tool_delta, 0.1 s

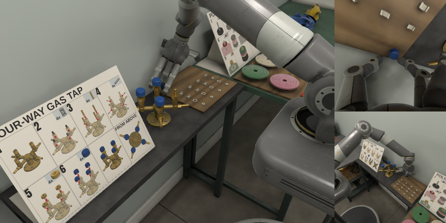R -3 665 1111, -30 95 7, -31 -3 -95, 39, tips 0 -32 176, 30 125 157, 0 30 178, -30 125 157. Base. Camera 727, 0 61 79, 100 0 0

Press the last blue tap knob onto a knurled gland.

R500501500500500500499t500499500i500501500m500500500r500500500 B500500500
